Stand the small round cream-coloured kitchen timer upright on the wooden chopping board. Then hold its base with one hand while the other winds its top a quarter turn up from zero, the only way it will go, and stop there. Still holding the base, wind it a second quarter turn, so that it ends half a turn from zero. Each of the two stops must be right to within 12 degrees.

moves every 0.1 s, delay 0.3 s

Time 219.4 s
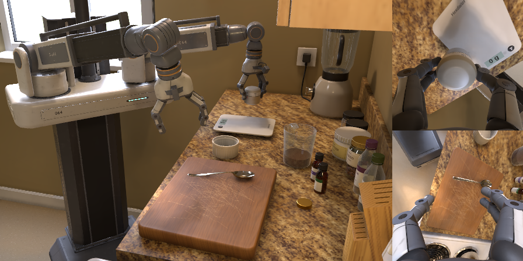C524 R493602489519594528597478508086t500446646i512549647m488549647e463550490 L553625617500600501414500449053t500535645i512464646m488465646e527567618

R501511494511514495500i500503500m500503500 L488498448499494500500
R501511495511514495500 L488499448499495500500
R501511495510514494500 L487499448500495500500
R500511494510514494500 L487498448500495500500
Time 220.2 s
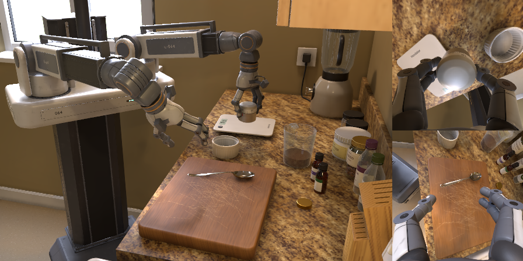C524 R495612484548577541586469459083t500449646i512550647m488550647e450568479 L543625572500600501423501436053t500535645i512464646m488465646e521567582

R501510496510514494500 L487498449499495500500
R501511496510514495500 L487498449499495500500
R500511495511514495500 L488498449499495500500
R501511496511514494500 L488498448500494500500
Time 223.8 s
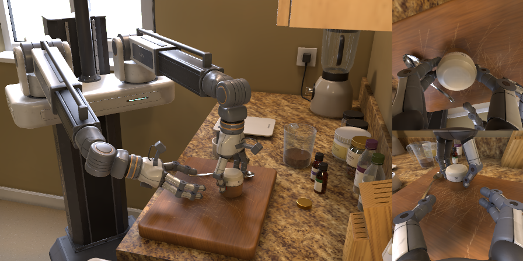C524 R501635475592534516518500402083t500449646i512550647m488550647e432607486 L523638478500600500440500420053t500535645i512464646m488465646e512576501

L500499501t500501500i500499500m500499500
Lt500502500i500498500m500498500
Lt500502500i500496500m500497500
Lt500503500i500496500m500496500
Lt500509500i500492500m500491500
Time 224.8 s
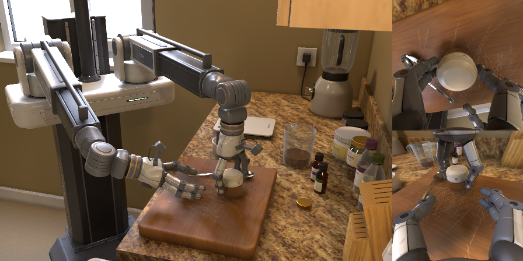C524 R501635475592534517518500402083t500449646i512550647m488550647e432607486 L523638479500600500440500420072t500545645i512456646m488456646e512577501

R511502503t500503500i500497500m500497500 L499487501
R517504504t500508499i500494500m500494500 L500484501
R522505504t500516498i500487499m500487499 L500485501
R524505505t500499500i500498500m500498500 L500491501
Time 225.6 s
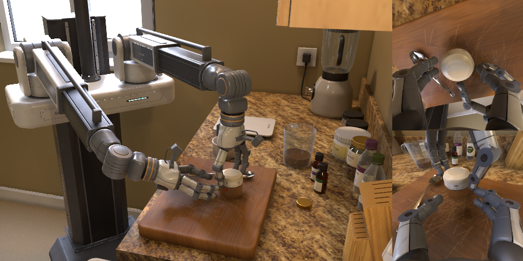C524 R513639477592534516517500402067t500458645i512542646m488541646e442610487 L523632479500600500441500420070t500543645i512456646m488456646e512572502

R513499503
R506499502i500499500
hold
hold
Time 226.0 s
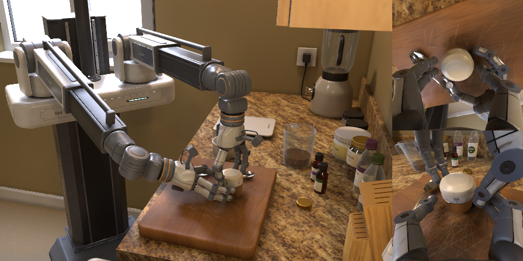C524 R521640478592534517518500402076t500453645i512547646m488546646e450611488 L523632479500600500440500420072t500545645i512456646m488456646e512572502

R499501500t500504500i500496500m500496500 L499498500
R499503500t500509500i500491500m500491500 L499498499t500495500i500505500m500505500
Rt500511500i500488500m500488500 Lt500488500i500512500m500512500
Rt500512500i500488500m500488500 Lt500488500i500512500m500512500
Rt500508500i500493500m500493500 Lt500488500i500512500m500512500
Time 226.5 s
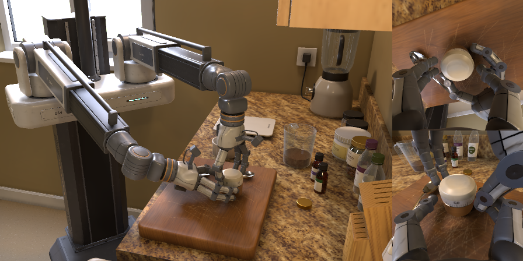C524 R522641478592534517518500402073t500455645i512545646m488544646e450612488 L523632478500600500440500420072t500545645i512456646m488456646e512572501

Rt500506499 Lt500497500i500503500m500502500
Rt500517496i500487498m500488498 Lt500486497i500511498m500510498
Rt500527491i500479495m500480495 Lt500476493i500519496m500518496
Rt500527492i500478495m500479495 Lt500473491i500522495m500521495
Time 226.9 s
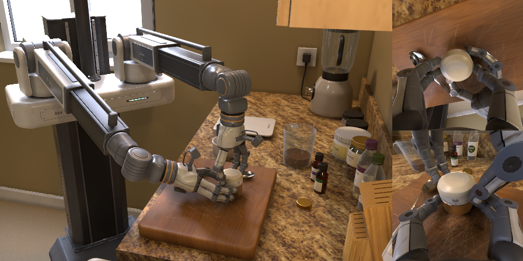C524 R522641478592534516518500402056t500463646i512537647m488536647e450612488 L523632478500600500441500420055t500536646i512463647m488464647e512571501

Rt500529491i500475494m500476494 Lt500471491i500525495m500523495
R500499500 L499499501i500525494m500524495
L499500501500501500500
L499500501500505500500
L499500501500511500500
L499500501500521500500
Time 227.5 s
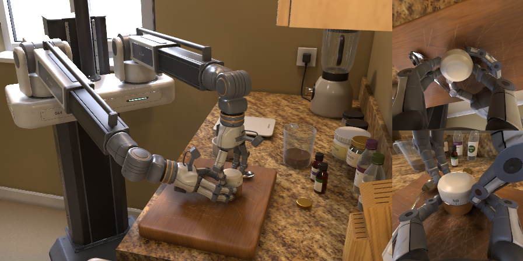C524 R522641478592534516518500402055t500464645i512537646m488536646e450612488 L523632478500600500440500420053t500534645i512464647m488465646e512572501

L499500501500530500500
L499500501500537500500
L499500501500541500500
L499500501500542500500
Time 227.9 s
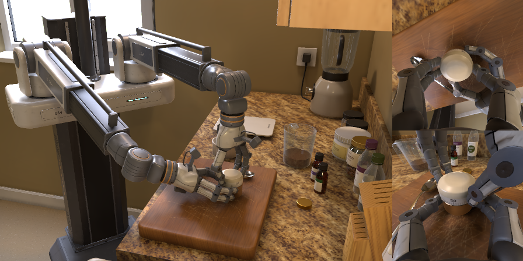C524 R522641478592534516517500402055t500464645i512537646m488536646e450612488 L523632478500600500424500435053t500534645i512464647m488465646e512572501

L499500501500542500500
L499500500500543500500
L499500500500542500500
L499500500500540500500
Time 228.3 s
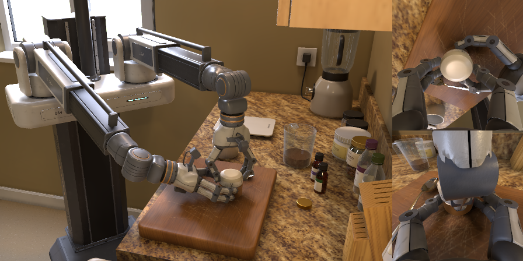C524 R522641478592534516517500401055t500464645i512537646m488536646e450612488 L523632478500600500401500487053t500534645i512464647m488465646e512572501

L499500500500536500500
L498500500500527500500
L498500500500517500500
R500499502 L498500500500509501500
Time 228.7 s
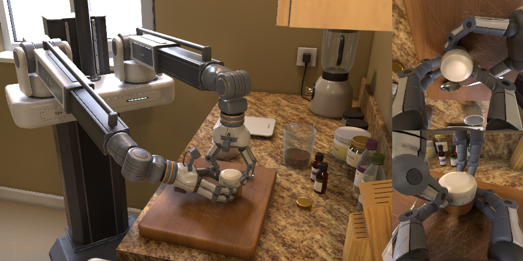C524 R522641478592534516517500401055t500464645i512537646m488536646e450612487 L523632479500600500410500544053t500534645i512464647m488465646e512572501

hold
hold
Lt500478494i500519496m500518496
Lt500493498i500507499m500506499
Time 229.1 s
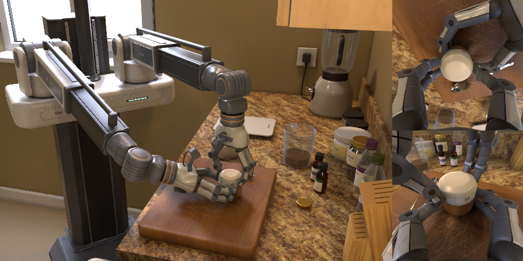C524 R522641478592534516517500401055t500464645i512537646m488536646e450612488 L523632479500600500421500562053t500534645i512464646m488465646e512572501

Lt500501500i500499500m500499500
Lt500502500i500498500m500498500
Lt500503500i500497500m500497500
Lt500504500i500496500m500496500
Lt500507500i500494500m500494500
Li500497500m500494500
Lm500497500
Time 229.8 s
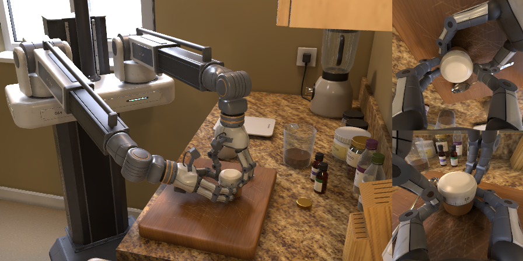C524 R522641478592534516517500402055t500464645i512537646m488536646e450612488 L523633478500600500422500562061t500538645i512460647m488461646e512572501

hold
R499499500 L500498501500499499500m500501500
L500498501500493499500
L499497500500486500500
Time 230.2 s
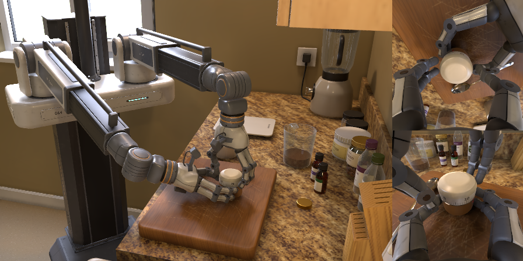C524 R522641478592534517518500402055t500464645i512537646m488536646e450612488 L523633478500600500422500562070t500544645i512457647m488456646e512572501

L499497500500473500500
L499498501500462500500
L500498501499456500500
L500498501499453500500
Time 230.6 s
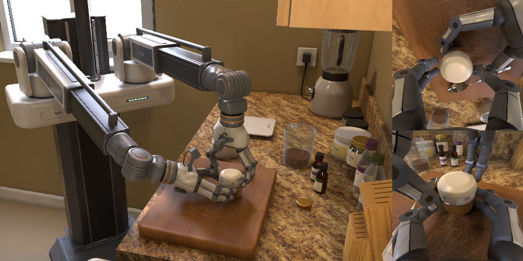C524 R522641478592534517518500402055t500464645i512537646m488536646e450612487 L523632478500600500410500544070t500544645i512457647m488457646e512572501

L499498501500452500500
L499499501500452500500
L499499501500454500500
L500499501500457500500
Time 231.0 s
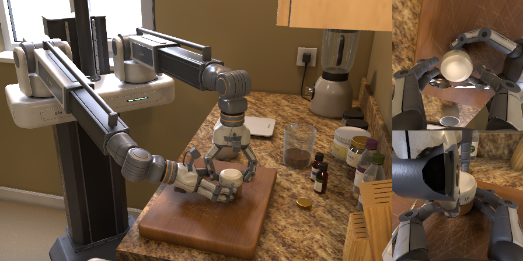C524 R522641478592534516518500402055t500464645i512537646m488536646e450612487 L523632478500600500402500478070t500544645i512457647m488457646e512572501

L500498501500467500500
L499498501500479500500
L499498501500490500500
hold
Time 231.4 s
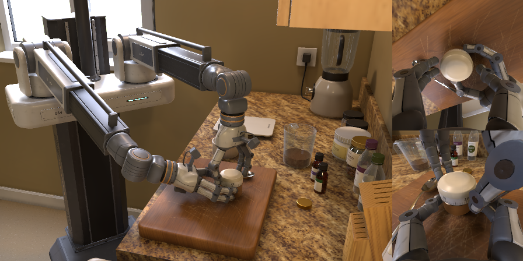C524 R522641478592534516518500402055t500464645i512537646m488536646e450612487 L523632478500600500432500426070t500544645i512457647m488457646e512572501

hold
Lt500495500i500504500m500504500
Lt500487500i500512500m500512500
Li500512500m500512500
Lt500489500i500511500m500512500
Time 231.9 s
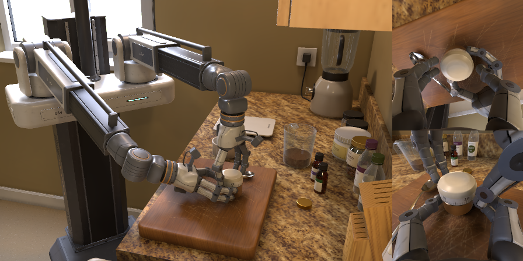C524 R522641478592534516518500402055t500464645i512537646m488536646e450612487 L523632478500600500439500421069t500543645i512458647m488457646e512572501

Lt500492499i500507499m500504499
Lt500481495i500515497m500512497
Lt500471491i500522495m500519495
L499500501
L499500501t500470491i500525494m500522495
L499500501500505500500
L500500501500511500500
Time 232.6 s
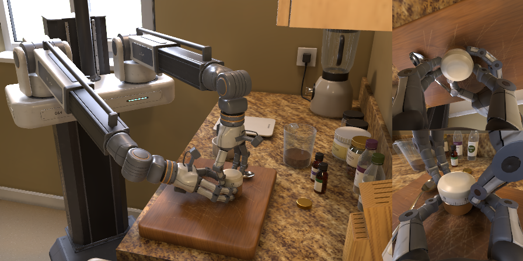C524 R522641478592534516518500402055t500464645i512537646m488536646e450612488 L523632478500600500439500421053t500535645i512464647m488465646e512572501

L500500501500521500500
L499500501500530500500
L499500501500536500500
L499500500500540500500
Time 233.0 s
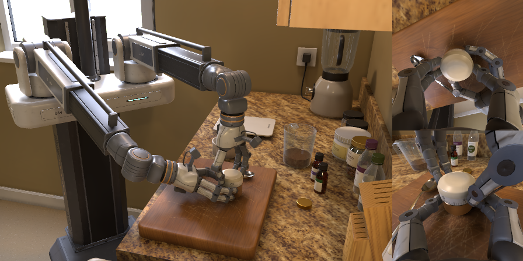C524 R522641478592534516517500402055t500464645i512537646m488536646e450612488 L523632478500600500427500431053t500535645i512464647m488465646e512572501

L499500500500541500500
L499500500500542500500
L499500500500542500500
L499500500500541500500
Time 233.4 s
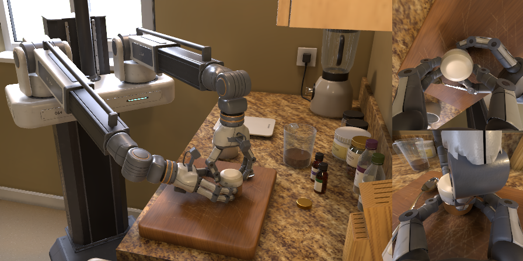C524 R522641478592534516517500402055t500464645i512537646m488536646e450612487 L523632479500600500402500479053t500535645i512464647m488465646e512572501

L499500499500539500500
L499500499500535500500
L498500500500526501500
L498500500500517501500
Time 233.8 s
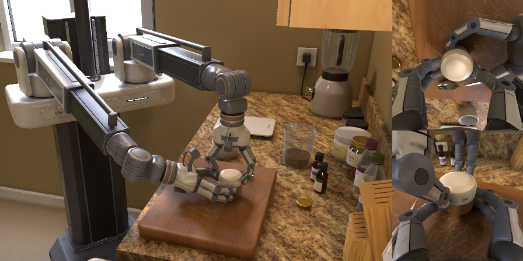C524 R522641478592534516517500401055t500464645i512537646m488536646e450612487 L523632479500600500407500537053t500535645i512464647m488465646e512572501

L498500499500509500500
hold
hold
Lt500478494i500519496m500517497
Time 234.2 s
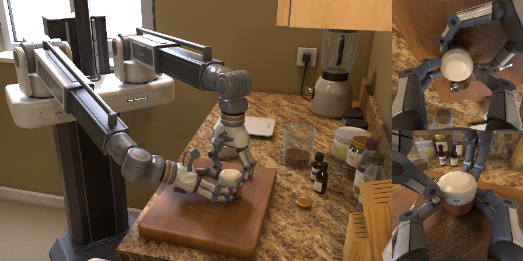C524 R521641478592534516517500401055t500464645i512537646m488536646e450612487 L523632479500600500420500560053t500535645i512464647m488465646e512572501

Lt500492498i500507499m500506499
Lt500501500i500499500m500499500
L498500500t500502500i500498500m500498500
Lt500503500i500497500m500497500
Lt500504500i500496500m500496500
Lt500508500i500493500m500492500
Li500495500
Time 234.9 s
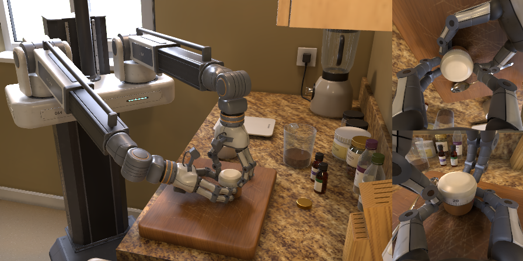C524 R521641478592534516517500402055t500464645i512537646m488536646e450612487 L523633478500600500420500560059t500537645i512461647m488462646e512572501

Li500497500m500496500
hold
Rt500522495i500481497m500482497 L500498501t500504500i500496500m500497500
Rt500508499i500493499m500494499 L500493501t500508500i500494499m500495500
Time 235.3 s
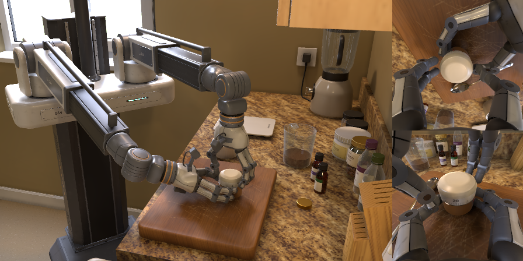C524 R522641478592534516518500402055t500464645i512537646m488536646e450612487 L523633478500600500420500561072t500544645i512456647m488455646e512572501

Rt500499500i500501500m500501500 L499485502t500509500i500494499m500495500
Rt500498500i500502500m500502500 L499477502t500505500i500497500
Rt500497500i500503500m500503500 L498470503t500501500
Rt500496500i500504500m500504500 L497463505t500499500
R499498501t500487500i500512500m500512500 L496459508
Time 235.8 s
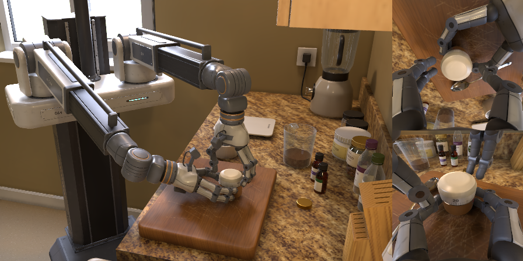C524 R522641478592534516518500402058t500463645i512538646m488537646e450612488 L523629479500600500420500561084t500552645i512451646m488451646e512567501

R494497500i500510500 L495462509
R487496499 L496468508
R480495497 L497476506
R474493496t500499500 L498483504
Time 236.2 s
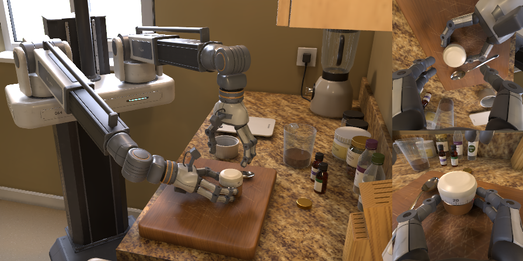C524 R521641478592534517518500402073t500455645i512545647m488544647e449612488 L521614481500600500421500561084t500552645i512450647m488451646e510554503

R468490495 L498491503
R465486495
R469484496
R475485497
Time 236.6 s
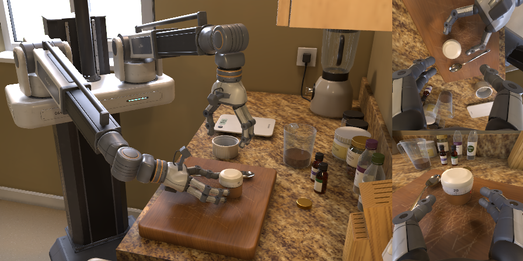C524 R512639477592534516517500402083t500449645i512550647m488550646e440610487 L520605483500600500421500561084t500552645i512450647m488451646e510548505

R481488498
R487490498
R493494499
hold
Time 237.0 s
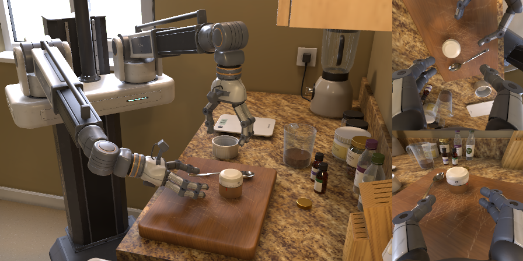C524 R500633474592534516517500402084t500449645i512550646m488550646e431605486 L520605483500600500420500561084t500552645i512450647m488451646e510548505

hold
hold
hold
hold
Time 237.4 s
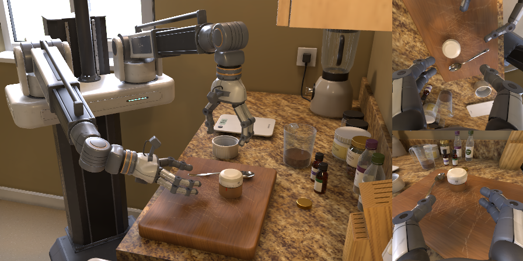C524 R498632474592534516518500402084t500449645i512550646m488550646e429604485 L520605483500600500420500561084t500552645i512450647m488451646e510548505

hold
hold
hold
hold
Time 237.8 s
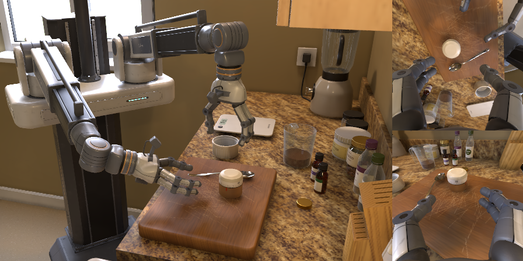C524 R498632474592534516518500402084t500449645i512550646m488550646e429604485 L520605483500600500421500561084t500552645i512450647m488451646e510548505

hold
hold
hold
hold
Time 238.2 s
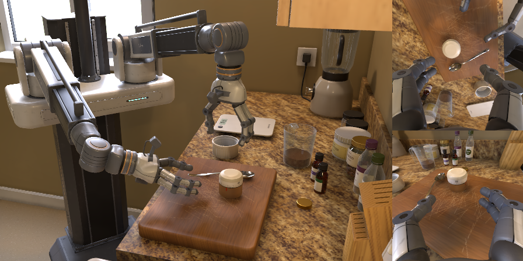C524 R498632474592534517518500402084t500449645i512550646m488550646e429604485 L520605483500600500421500561084t500552645i512450647m488451646e510548505

done
